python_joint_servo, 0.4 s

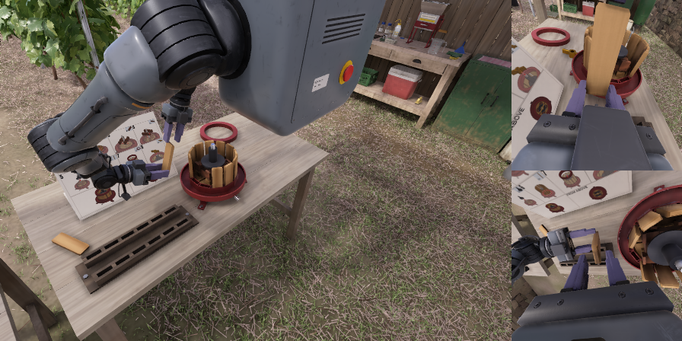R joints 72 15 -97 91 -58 -13 -15, 435 58 1062, 3 33 -94, -8 -94 -33, 34. L joints 43 32 -89 52 -33 54 14, 440 114 936, -8 -94 -34, -100 9 0, 39. Torso joints 656. Base. Camera -317 477 1610, 49 -60 -63, -73 -68 8
right.servo_j([1.264, 0.267, -1.699, 1.586, -1.021, -0.223, -0.268])
right.gripper.move(0.034)
left.servo_j([0.758, 0.555, -1.545, 0.899, -0.575, 0.950, 0.236])
left.gripper.move(0.039)
torso.move(0.656)
base.move(0.000, 0.000, 0.000)

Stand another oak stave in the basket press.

right.servo_j([1.223, 0.208, -1.727, 1.486, -0.990, -0.222, -0.307])
left.gripper.move(0.029)
